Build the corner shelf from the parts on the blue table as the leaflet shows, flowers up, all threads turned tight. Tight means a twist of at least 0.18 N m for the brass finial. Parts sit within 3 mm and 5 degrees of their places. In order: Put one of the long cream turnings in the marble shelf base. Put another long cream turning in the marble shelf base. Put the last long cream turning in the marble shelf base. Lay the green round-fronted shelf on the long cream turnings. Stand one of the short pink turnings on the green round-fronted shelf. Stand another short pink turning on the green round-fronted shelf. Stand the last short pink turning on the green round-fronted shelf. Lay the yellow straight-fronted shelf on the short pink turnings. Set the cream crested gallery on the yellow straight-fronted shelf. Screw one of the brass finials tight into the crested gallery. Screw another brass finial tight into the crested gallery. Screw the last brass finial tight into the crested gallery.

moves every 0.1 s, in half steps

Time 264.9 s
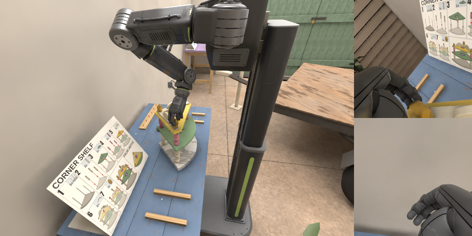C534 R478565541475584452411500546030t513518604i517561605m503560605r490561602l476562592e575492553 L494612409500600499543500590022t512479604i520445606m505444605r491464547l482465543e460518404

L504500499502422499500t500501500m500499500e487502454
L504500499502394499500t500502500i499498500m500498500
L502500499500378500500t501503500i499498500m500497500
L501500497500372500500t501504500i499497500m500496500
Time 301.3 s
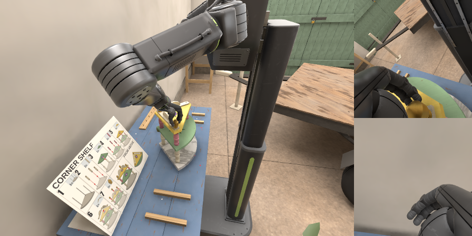C534 R478565541475584452411500546030t513518604i517561605m503560605r490561602l476562592e575492553 L494613409501600500438500422022t512478604i520444605m505444606r492466553l482467548e475529330

L502500499501544502500r500500498
L502500499501588502500r500500498l500500498
L502498499500620500500
L502498499499634498500i500504499r500500498l500500498e434500610
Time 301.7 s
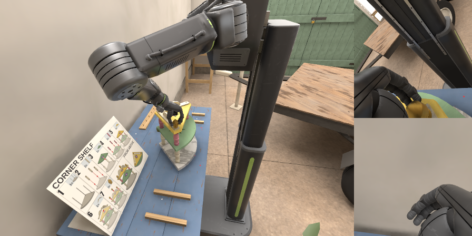C534 R478565541475584452411500546030t513518604i517561605m503560605r490561602l476562592e575492553 L494613409500600500408500461022t514478604i520444605m505444605r492467551l482467546e470530338

L502498499499636498500t499489497m500505498r500500498
L502498499500632500500t498488497i500505499r500500498l500499498
L504498499500600500500r500499498
L504498499500562500500t497488497
